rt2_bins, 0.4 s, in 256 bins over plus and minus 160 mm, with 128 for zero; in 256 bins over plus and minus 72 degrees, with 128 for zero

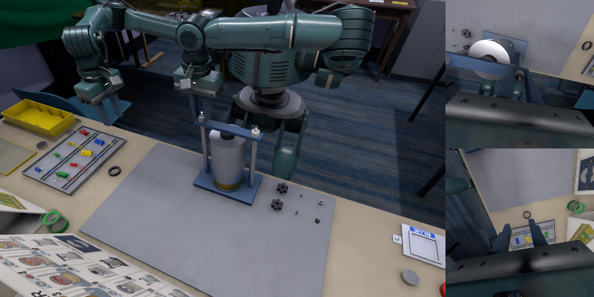R 473 -312 247, 1 1 -100, 100 0 1, 38. L 389 -73 267, 0 0 -100, 0 -100 0, 24. Base. Camera 859 208 672, -64 -30 -70, -41 91 -2

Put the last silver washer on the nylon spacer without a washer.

0 128 128 128 128 128 128 168 127 133 143 128 128 128 191 128 128 128
